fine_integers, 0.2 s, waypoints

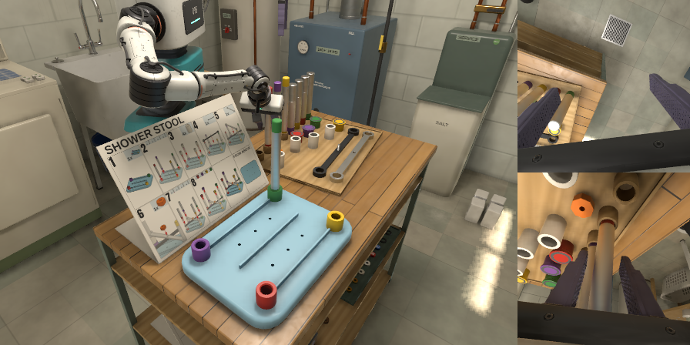R 421 -144 107, 7 57 -82, -99 13 0, 46. L 420 308 340, 0 0 -100, 0 100 0, 128. Base. Camera 552 -1199 618, -13 82 -55, 99 15 0
42144,-14443,10724,-17295,19788,5510,4594,42016,30782,34040,-21,31409,-1,12800,0,0,0

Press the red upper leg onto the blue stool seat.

42241,-14427,10725,-17297,19789,5493,594,42020,30781,34036,-21,31410,-1,12800,1,-1,-3
